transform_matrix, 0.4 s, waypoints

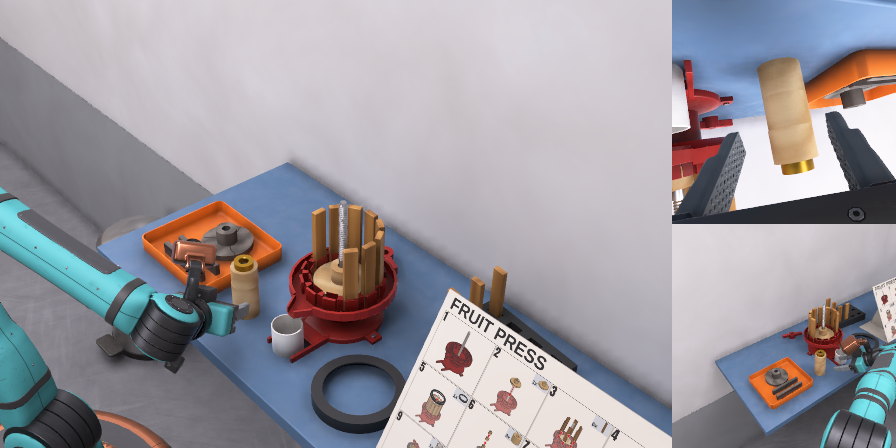R 392 -63 85, 57 66 -50, -76 65 0, 63. Camera 114 -1301 1165, 30 75 -59, 93 -37 0
matrix: -0.325 -0.756 0.568 0.392 -0.377 0.655 0.655 -0.063 -0.867 -0.001 -0.498 0.085; gripper: 0.063

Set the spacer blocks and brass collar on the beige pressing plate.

matrix: -0.330 -0.758 0.563 0.444 -0.379 0.653 0.656 -0.001 -0.864 0.004 -0.503 0.038
